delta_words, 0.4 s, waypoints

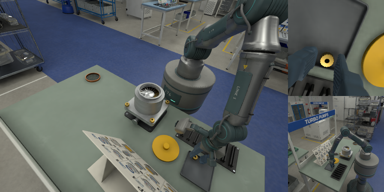R 295 613 261, -12 99 7, -87 -14 47, 33. Base. Camera 647, 7 69 72, 100 -10 0

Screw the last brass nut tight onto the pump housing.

R down 17 away 1 tipaway 0 B500500500
